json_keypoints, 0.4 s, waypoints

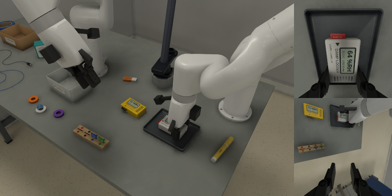R 430 -49 297, -1 50 -87, 18 85 49, 36. L 267 173 38, 0 0 -100, -98 21 0, 54. Camera 826 313 679, -68 -32 -66, -42 91 -1
{"right": {"points": [430.8, -108.5, 401.2, 425.1, -72.8, 283.4, 435.0, -25.1, 310.7]}, "left": {"points": [267.8, 173.8, 158.1, 231.2, 181.1, 38.2, 303.7, 165.8, 38.1]}}

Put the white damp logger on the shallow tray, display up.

{"right": {"points": [430.6, -108.7, 401.2, 425.1, -72.9, 283.4, 435.0, -25.1, 310.7]}, "left": {"points": [267.8, 174.0, 151.1, 236.1, 180.0, 31.1, 299.5, 166.6, 31.2]}}
